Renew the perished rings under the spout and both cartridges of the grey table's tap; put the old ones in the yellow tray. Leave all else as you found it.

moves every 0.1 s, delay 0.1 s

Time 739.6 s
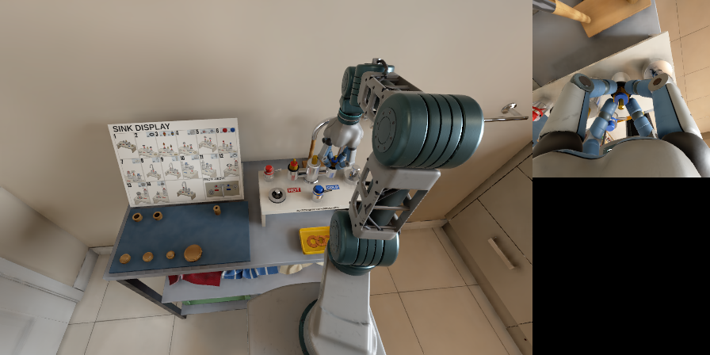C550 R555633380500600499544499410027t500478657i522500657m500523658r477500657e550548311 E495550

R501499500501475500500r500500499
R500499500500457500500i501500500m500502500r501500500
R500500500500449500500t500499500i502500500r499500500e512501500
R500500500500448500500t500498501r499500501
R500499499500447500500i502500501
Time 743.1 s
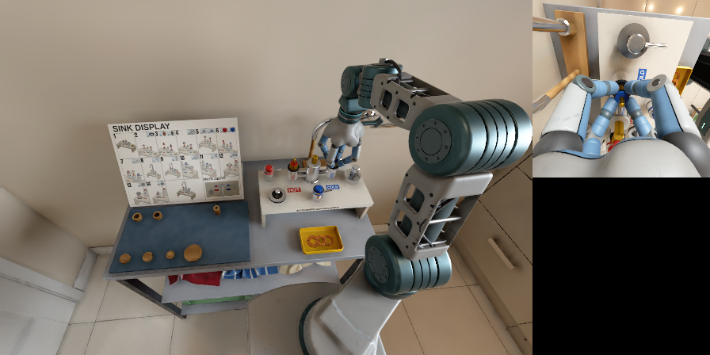C550 R555631380500600500440500420019t500481656i520500657m500519657r481500657e565551310 E495550

R500500500500543500500t500516492i474500485m500471483
R500500500500553500500t500517491i472500484m500470482r527500484e500500500
R500500500500555500500t500519489i469500480m500466478r530500480
R500500500500555500500t500521487i466500477m500464475r533500477
R500499500500555499500m500463475
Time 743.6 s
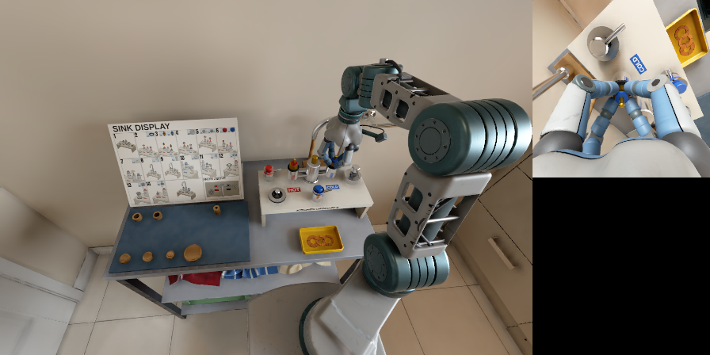C550 R555632380499600500401499488018t500482656i519500657m500519657r481500657e564550310 E495550

R500499500500555499500i466500477
R500499500500555500500
R500499501500555500500
R499499501500555500500
R499499501500555500500e498499500
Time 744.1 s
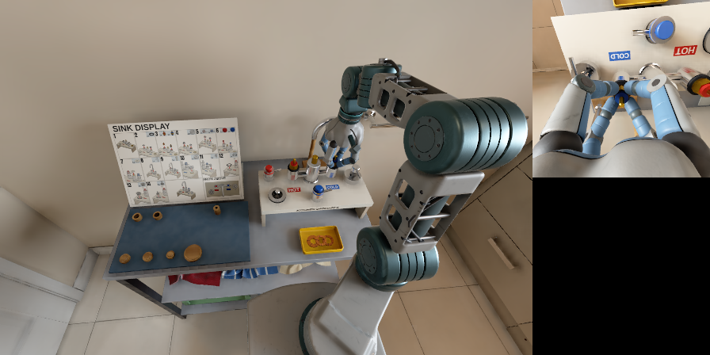C550 R555632380500600500430500571018t500482656i519500657m500519657r482500657e562549310 E495550

R500499501500555500500
R500499501500555499500
R499499501500555499500
R500499501500555500500
R500499501500555500500
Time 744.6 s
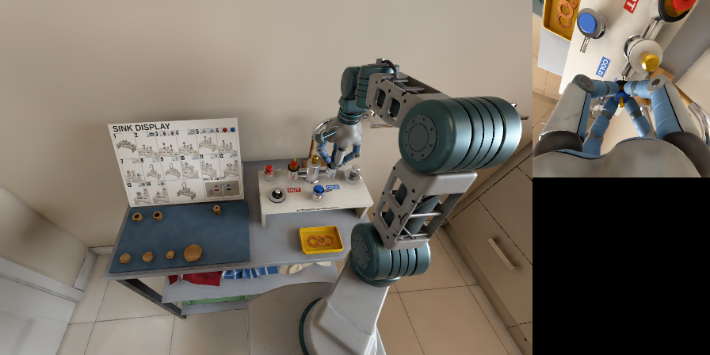C550 R555632379500600500532500595018t500482656i519500657m500519657r481500657e560549310 E495550

R500499501500555500500
R500499501500555500500e496500501
R500499501500555500500
R500499501500555500500
R500499501500556500500
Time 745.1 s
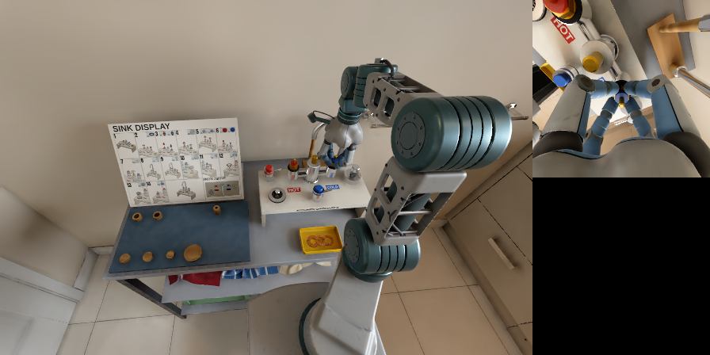C550 R555632379500600500597500524018t500482656i519500657m500519657r481500657e557549310 E495550

R500499501500555500500t500521488m500464476r533501477
R500499501500555500500
R501499501500555500500
R501499501500555500500e494499500
R501499501501552500500
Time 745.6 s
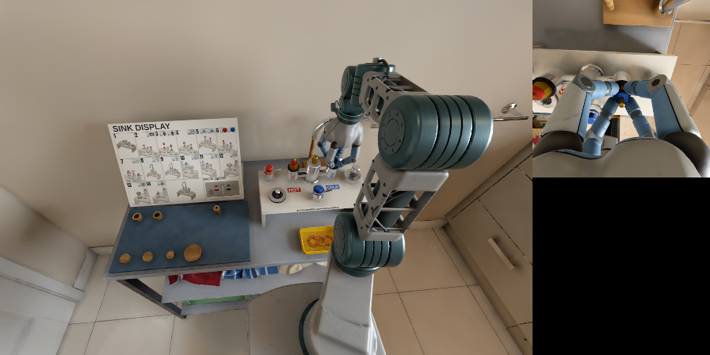C550 R555632380500600499572500430018t500482656i519500657m500519657r481500657e552548310 E495550

R501499501501533500500
hold
R501499501500502500500
hold
hold
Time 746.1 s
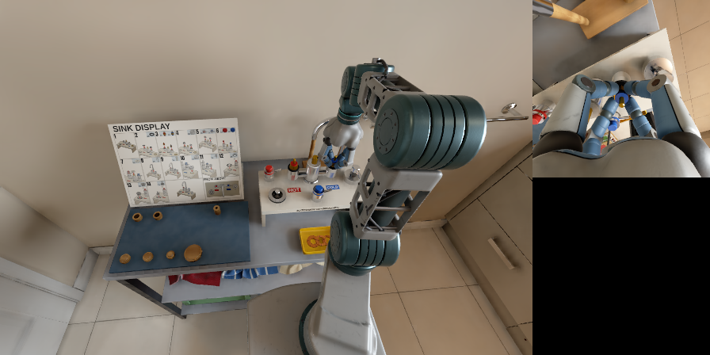C550 R555632380500600500539500408018t500482656i519500657m500519657r481500657e550548310 E495550

R501499501500498500500t500516491i473501484m499472483r526501484
R501499501500496500500t500505498i490500496m500490496r509500496
R501499501501496500500t500499500i501500500m500501500r499500500
R501499500501496500500t500497500i503500500m500503500r497500500
R501500500500494500500t500496500i504500500m500504500r496500500
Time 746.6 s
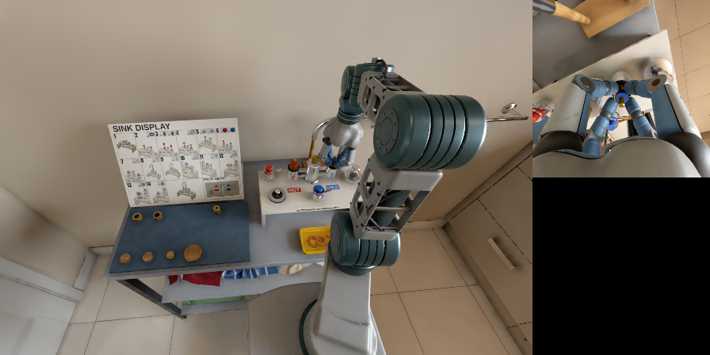C550 R555632380500600500542500409022t500480657i521500657m500521658r479500657e550548310 E495550

R500500500500489501500m500502499r498500499
R500500500500474501500i502500500
R500500500500457500500m500503500r499500500
R500500500500449500500m500502500
R500500500500447500500t500499500i501500500m500502500r498500500
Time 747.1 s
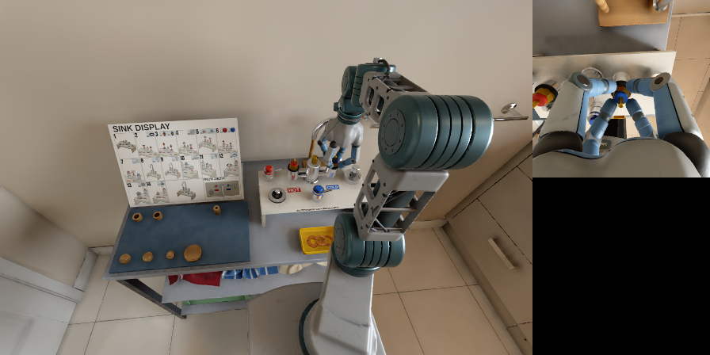C550 R555632380500600500573500431028t500477656i524500657m500524657r477500657e552548310 E495550

R500500500500447500500t500498501
R500500500500448500500i502500501
R500500500500448500500r499500501e511501500
R500500500500447500500t500499500i501500500
R501500500500447500500
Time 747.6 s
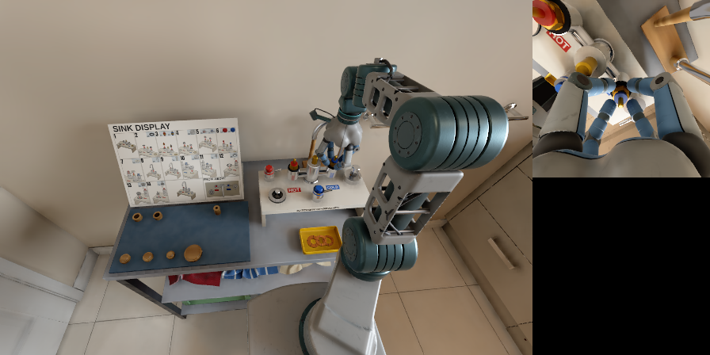C550 R555632380500600500598500520032t500475657i525500658m500526657r475500657e556549310 E495550

R500500500500447500500
R500500500500447500500
R500500500499448500500
R500500500499448500500
R500500500500447500500
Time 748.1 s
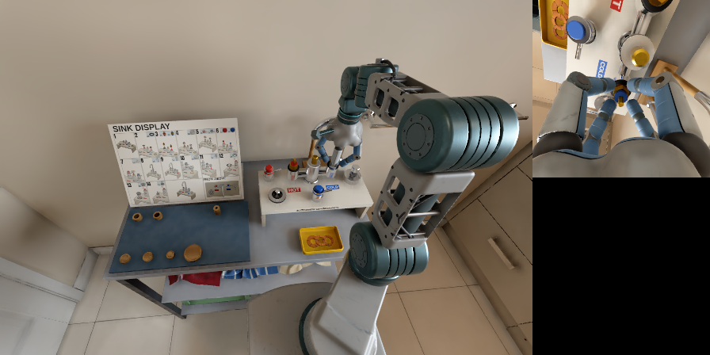C550 R555632380500600500530500595033t500474657i526500657m500526657r474500658e559549310 E495550

R500500500500447500500
R500500500500447500500
R500500500500447500500
R500499500500447500500
R500499500500448500500
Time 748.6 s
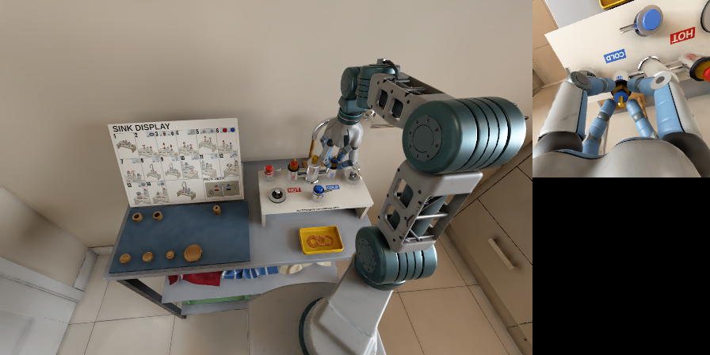C550 R555632380500600500438500578033t500474657i526500657m500526657r474500658e562549310 E495550

R500500500500448500500
R500500500500447500500
R500500500500447500500
R500500500500448500500
R500500500500448500500
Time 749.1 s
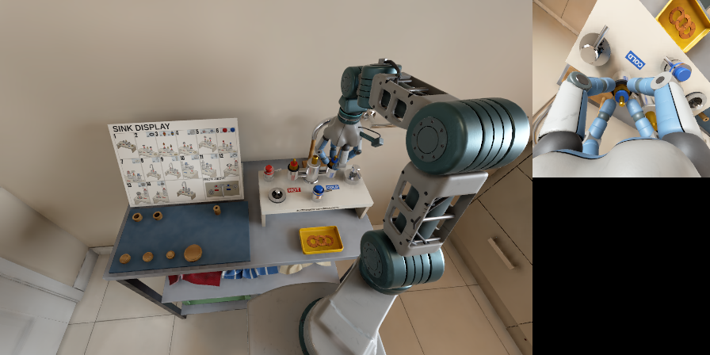C550 R555632380500600500400500493033t500474657i526500657m500526657r474500658e563550310 E495550

R500500500500447500500
R500500500500450500500t500504500i496500500m500495500r506500500e505503500
R500500500500466500500
R500500499500483500500t500504500i496500500m500495500r506500500
R499500500500493500500t500505500i496500500m500495500
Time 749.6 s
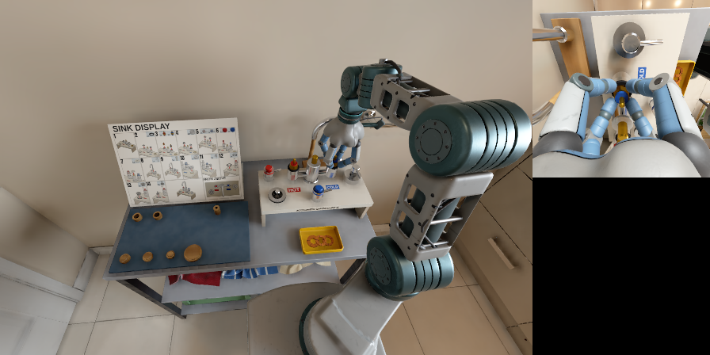C550 R555632380500600500433500426027t500477657i523500657m500523658r478500658e565551311 E495550

R500500500500496500500i501500500m500495500r501500499
R501500500500497500500t500502500m500499500
R500500500500497500500t500508496i486500494m500486493r516500493
Rt500515491i475500487m500475485r527500485
R500500500501503500500t500516491i474500486m500473484r528500485
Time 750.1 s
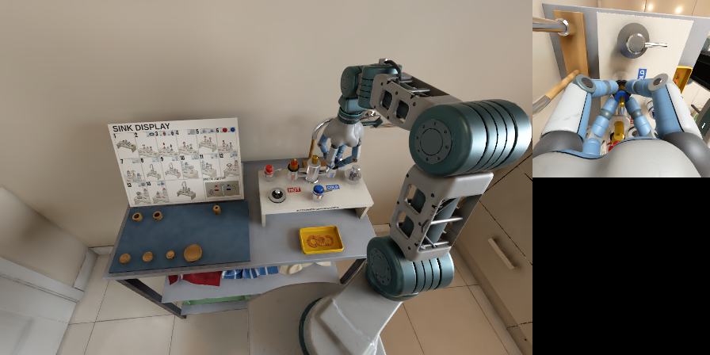C550 R555632380500600499440499420020t500481657i521500657m500520658r481500657e565551310 E495550

R500500500501522500500r526500485
R501500500500543500500
R500500500500553500500t500516491i474500485m500473483r527500484
R500499500500555500500t500518489i471500482m500469480r530500481
R500499500500555500500t500520488i468500479m500466477r533500478
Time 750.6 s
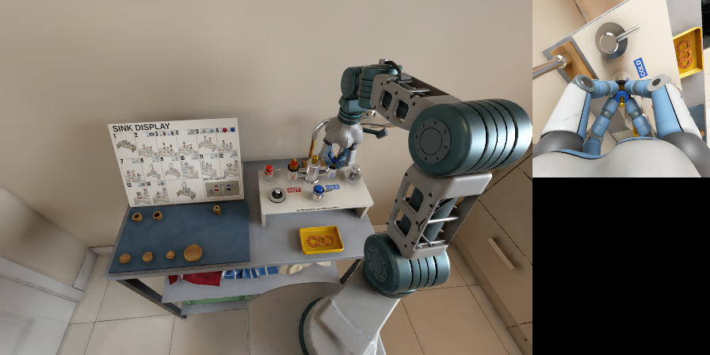C550 R555632380500600500405500469019t500481656i520500657m500519657r482500657e565550310 E495550

R500499500500555500500t500521487i467500478m500465476r535500476
R500499500500555500500
R500499500500555500500e499499501
R499499500500555500500
R499499500500555500500
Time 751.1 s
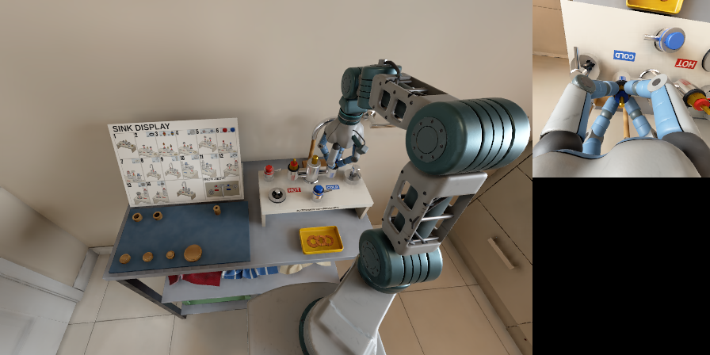C550 R555632380500600501423500564018t500482656i520500656m500519657r482500657e563550310 E495550

R499499501499555500500
R499499501499555500500
R499499501500555500500
R499499501500555500500
R499499501500555500500
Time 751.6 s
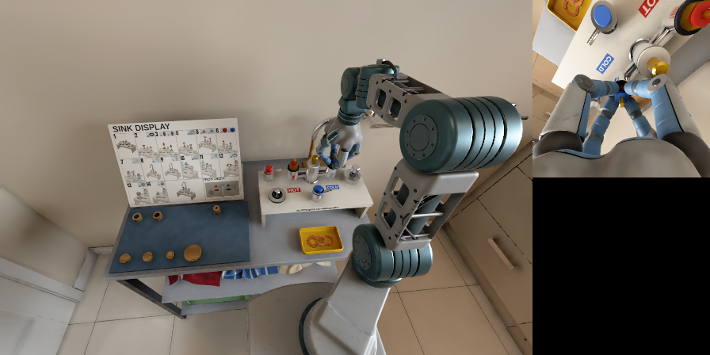C550 R555632380500600500513500599018t500481656i520500656m500519657r482500657e560549310 E495550

R500499501500555500500e496500500
R500499501500555500500
R500499501500555500500
R500499502500555500500
R500499502500555500500
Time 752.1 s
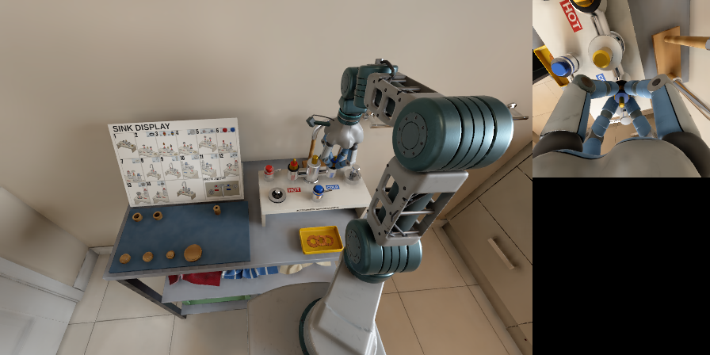C550 R555632379500600500586500551018t500481656i520500656m500519657r482500657e557549310 E495550

R500499502501555500500
R500499502501555500500e495499500
R500499501500555500500
R501499501500555500500
R501499501500556500500
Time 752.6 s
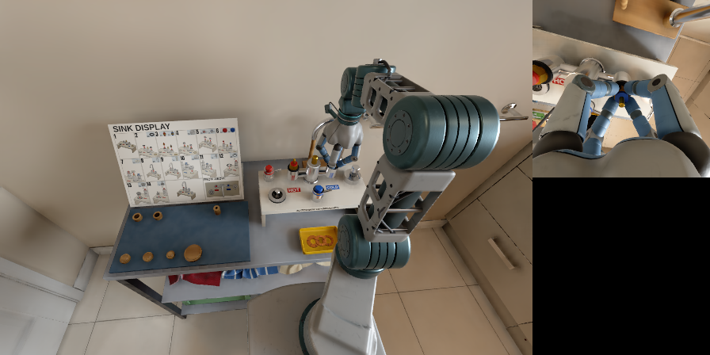C550 R554633379500600499584500446018t500482656i520500656m500519657r482500657e554548310 E495550

R501499501501552500500t500521488m499465475r534501477
R501499501501533500500
hold
R501499501500502500500
hold
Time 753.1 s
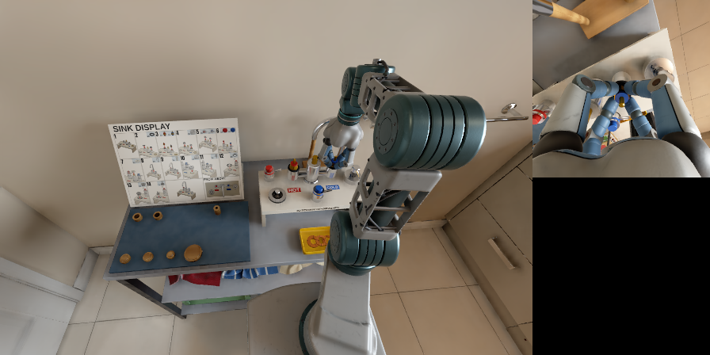C550 R555633380500600500539500408018t500482656i520500656m500519657r482500657e550548310 E495550

hold
R501499501500498500500t500516492i474500485m499472483r527500484
R501499501500496500500t500506498i491500496m500490496r510500496
R501499501501495500500t500499500i501500500m500501500r499500500
R501499501501496500500t500497500i503500500m500503500r497500500
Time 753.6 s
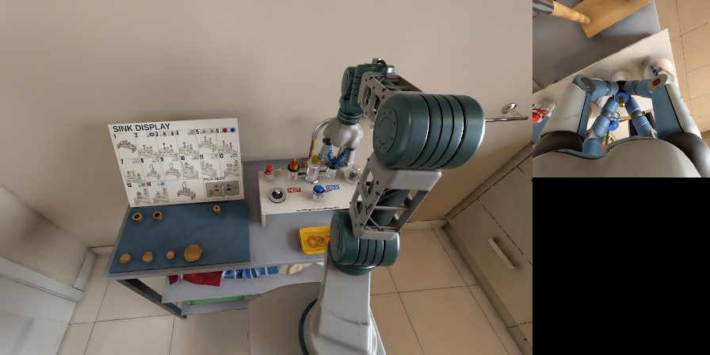C550 R555632380500600499541500409020t500481657i520500657m500520658r481500658e550548311 E495550

R501500501500495500500t500496499i504500499m500504499r496500499
R501500500500490500500
R500500500500473500500t500499500i501500500
R500500500500457500500e510501499
R500500500500449500500t500499501i501500501m500502500r498500500
